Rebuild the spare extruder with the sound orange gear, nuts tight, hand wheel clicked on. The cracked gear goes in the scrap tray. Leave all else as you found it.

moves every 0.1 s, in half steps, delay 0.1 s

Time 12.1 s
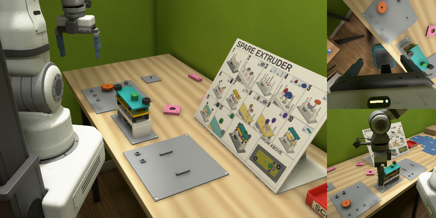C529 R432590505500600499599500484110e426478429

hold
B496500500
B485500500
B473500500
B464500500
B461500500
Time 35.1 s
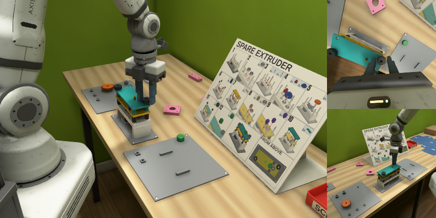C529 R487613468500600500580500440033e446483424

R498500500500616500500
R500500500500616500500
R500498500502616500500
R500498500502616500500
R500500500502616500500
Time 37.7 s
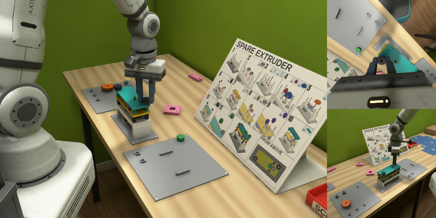C529 R487613468500600500402500520024e445483424

R500500500500384500500
R500500500500382498500
R500500500500384498500
R500500500500384498500
R500500500500384500500
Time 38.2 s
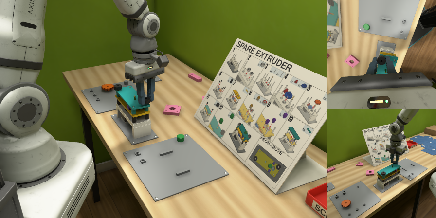C529 R487613468500600500433500426024e445483424

R500500500498384500500
R500500500500384498500
R500500500500382498500
R500500500498382500500
R500500500498384500500
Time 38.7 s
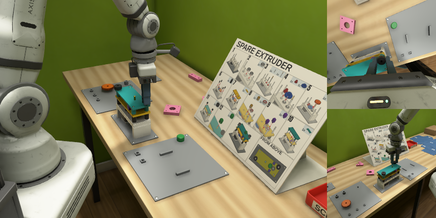C529 R487613468500600500530500405024e445483424

R500500500498384500500
R500500500500384498500
R500500500500384498500
R500500500500384498500
R500500500498384498500
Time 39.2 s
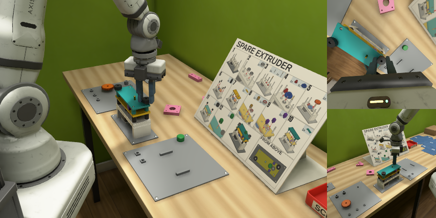C529 R487613468500600500598500478024e445483424

R500500500498384498500
R500500500500384498500
R500500500500384500500
R500500500500384500500
R500500500500384500500
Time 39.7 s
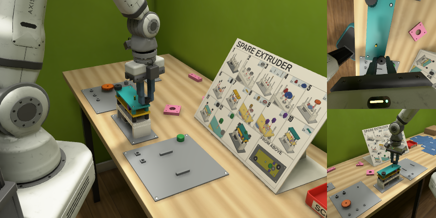C529 R487613468500600500568500573024e445483424

R500500500500384498500
R500500500500382498500
R500500500500382500500
R500500500498392500500
R500500500500430500500
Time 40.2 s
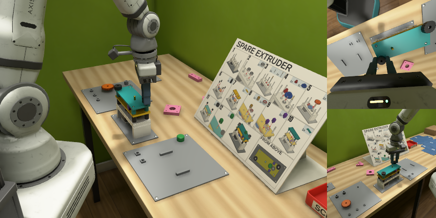C529 R487613468500600500470500595024e445483424

R500500500500472500500
hold
hold
R500500500500500500510
R500500500500500500508
hold
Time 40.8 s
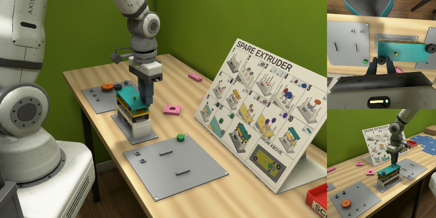C529 R487613468500600500442500582024e445483424

hold
R500500500500526500500
R500500500500570500500
R500500500500602500500
R500500500500614500500
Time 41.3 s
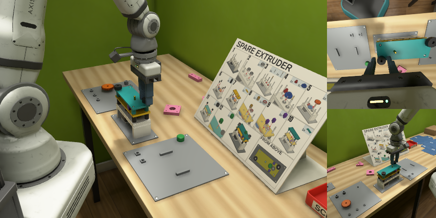C529 R487613468500600500462500592032e445483424

R500500500500616500500
R500498500500616500500
R500498500500616500500
R500500500502616500500
R500500500502616500500
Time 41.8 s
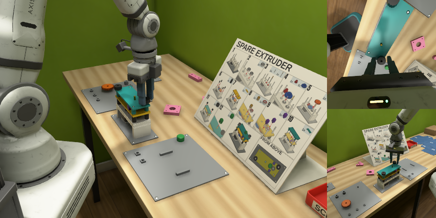C529 R487613468500600500560500580032e445483424

R500500500500616500500
R500500500500616502500
R500500500500616502500
R500500498500618500500
R500500500500616500500
